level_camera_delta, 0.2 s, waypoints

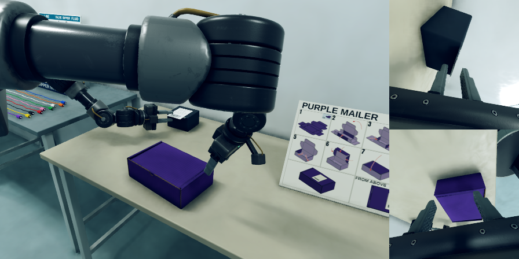R 73 405 602, -26 90 35, -65 11 -75, 72. L -104 488 1102, 86 15 48, 9 -99 15, 26. Base. Camera 567, 1 45 89, 100 -2 0

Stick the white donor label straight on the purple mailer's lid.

R499500500501500499500 L503501502500500500474 B500500499
